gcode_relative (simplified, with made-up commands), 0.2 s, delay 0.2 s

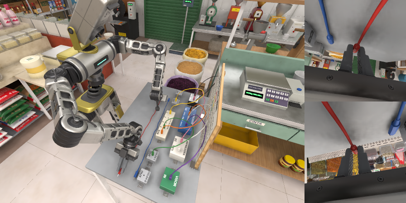R 401 -351 32, -3 -72 -70, 100 -5 0, 12. L 397 219 31, -4 71 -70, -100 -6 0, 11. Base. Camera 637 -545 747, -28 67 -69, 92 39 1

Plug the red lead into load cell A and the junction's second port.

T1 G91 G1 X-4.1 Y26.0 Z35.4 A1.6 B-3.8 C-10.8 S0.0
T2 G91 G1 X-4.1 Y10.1 Z34.6 A-1.6 B-3.5 C10.9 S0.1
